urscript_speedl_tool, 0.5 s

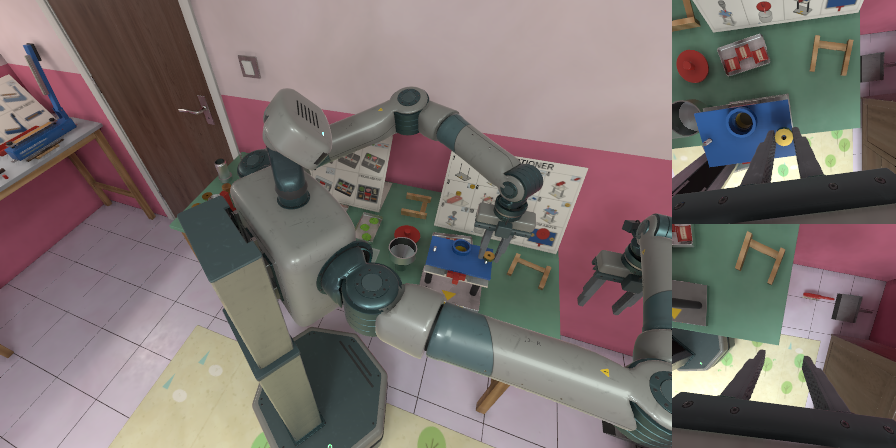R 597 789 432, 0 100 0, 93 0 -36, 63. L 373 775 585, -1 100 0, 93 0 -36, 29. Base. Camera 987, -5 73 69, 100 7 0

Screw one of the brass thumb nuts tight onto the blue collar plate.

speedl(in_tool([0.000, 0.000, 0.000, 0.00, 0.00, 0.00]), a=5) # right
rq_move(129) # right
speedl(in_tool([-0.002, 0.001, 0.023, 0.00, 0.00, 0.00]), a=5) # left
rq_move(255) # left
set_base([0.000, 0.000, 0.000])
